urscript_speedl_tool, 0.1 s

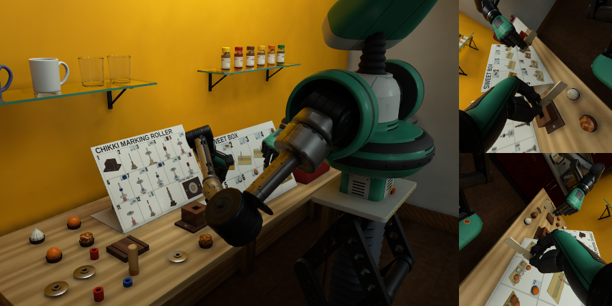R 166 489 1307, -21 97 14, -60 -1 -80, 0, tips 15 42 124, 24 54 126, 7 54 125, -10 42 56, -22 42 51. L -39 488 1110, -21 97 15, -62 -1 -78, 0, tips 16 -40 124, 24 -52 125, 7 -51 125, -10 -43 56, -22 -42 51. Base. Camera 660, 1 32 95, 100 -3 0

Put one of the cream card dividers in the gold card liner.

speedl(in_tool([0.000, 0.000, 0.000, 0.00, 0.00, 0.00]), a=5) # right
rq_move(255) # right
set_thumb([0.000, 0.000, 0.000]) # right
set_index([0.000, 0.000, 0.000]) # right
set_middle([0.000, 0.000, 0.000]) # right
set_ring([0.000, 0.000, 0.000]) # right
set_little([0.000, 0.000, 0.000]) # right
speedl(in_tool([0.000, 0.000, 0.000, 0.00, 0.00, 0.00]), a=5) # left
rq_move(255) # left
set_thumb([0.000, 0.000, 0.000]) # left
set_index([0.000, 0.000, 0.000]) # left
set_middle([0.000, 0.000, 0.000]) # left
set_ring([0.000, 0.000, 0.000]) # left
set_little([0.000, 0.000, 0.000]) # left
set_base([-0.018, -0.248, 0.00])
